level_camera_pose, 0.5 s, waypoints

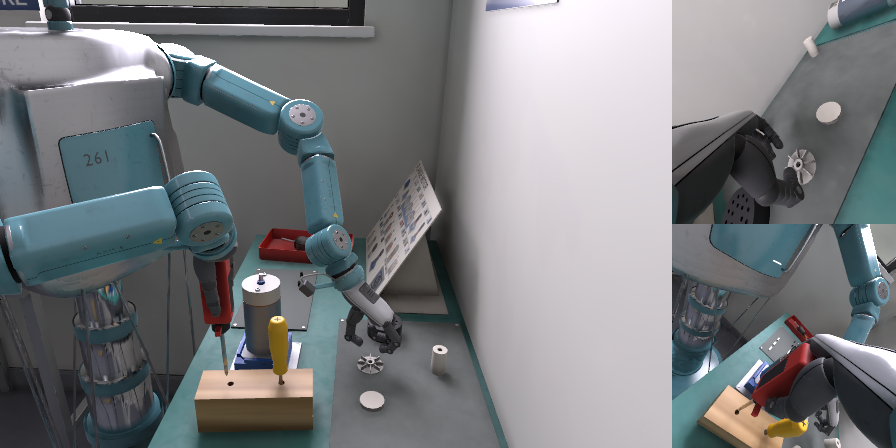R -176 387 641, -1 100 6, -1 -6 100, 36, tips 14 19 124, 23 70 125, 6 71 125. L 77 582 773, -1 100 0, -90 -1 43, 20, tips 16 -22 107, 17 -71 108, 6 -44 74. Base. Camera 619, 1 38 93, 100 -1 0
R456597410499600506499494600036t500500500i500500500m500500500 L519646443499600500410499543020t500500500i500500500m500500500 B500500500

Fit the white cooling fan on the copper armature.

R458605410497600506496494600020t502531491i498486496m499487496 L520654443500600500410500544020t500501500i500500501
